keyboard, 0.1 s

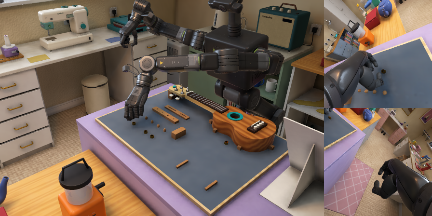R -177 508 1490, 0 100 0, -76 0 -65, 10, tips 18 29 107, 18 65 107, 6 44 74, -10 40 66, -22 39 59. L -118 640 1003, 1 100 0, 48 0 88, 10, tips 17 -29 107, 18 -65 108, 7 -43 74, -10 -40 66, -22 -39 59. Base. Camera 686, 0 51 86, 100 1 0

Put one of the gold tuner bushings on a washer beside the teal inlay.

L> x1
